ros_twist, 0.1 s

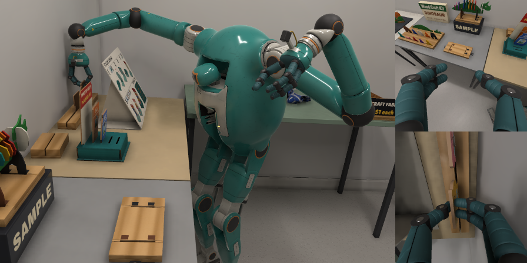R 474 -503 110, 0 0 -100, 82 -57 0, 0, tips 0 -22 147, 12 -4 136, -12 -4 136. L 357 466 319, 75 -15 -64, -27 -96 -8, 53, tips 0 36 145, 12 -34 147, -12 -34 146. Base. Camera 1036 1022 528, -60 -71 -37, -78 62 7

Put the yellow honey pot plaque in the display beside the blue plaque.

right_twist: {linear: {x: 0.004, y: -0.003, z: 0.060}, angular: {x: 0.00, y: 0.00, z: 0.00}}
right_gripper: {position: 0.000}
right_thumb: {thumb_x: 0.000, thumb_y: 0.000, thumb_z: 0.000}
right_index: {index_x: 0.000, index_y: 0.000, index_z: 0.000}
right_middle: {middle_x: 0.000, middle_y: 0.000, middle_z: 0.000}
left_twist: {linear: {x: 0.000, y: 0.000, z: 0.000}, angular: {x: 0.00, y: 0.00, z: 0.00}}
left_gripper: {position: 0.053}
left_thumb: {thumb_x: 0.000, thumb_y: 0.000, thumb_z: 0.000}
left_index: {index_x: 0.000, index_y: 0.000, index_z: 0.000}
left_middle: {middle_x: 0.000, middle_y: 0.000, middle_z: 0.000}
cmd_vel: {linear: {x: 0.000, y: 0.000}, angular: {z: 0.00}}
